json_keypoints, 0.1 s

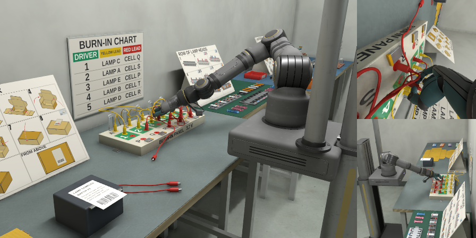R 559 10 73, 78 -20 -59, 26 96 2, 0, tips 17 32 90, 17 52 91, 5 38 52. Base. Camera -213 1069 499, 51 -80 -32, -84 -54 2
{"arm": {"points": [465.2, 34.1, 143.5, 556.8, 0.2, 73.0, 562.0, 19.5, 73.4], "thumb": [17.2, 32.5, 89.9], "index": [17.0, 52.1, 91.5], "middle": [5.1, 37.8, 52.4]}, "base": [0.0, 0.0, 0.000]}

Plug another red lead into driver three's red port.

{"arm": {"points": [465.5, 34.1, 143.8, 557.0, 0.1, 73.3, 562.2, 19.4, 73.6], "thumb": [18.8, 44.2, 83.1], "index": [17.6, 40.3, 85.0], "middle": [5.0, 37.8, 52.3]}, "base": [0.2, 0.0, 0.000]}
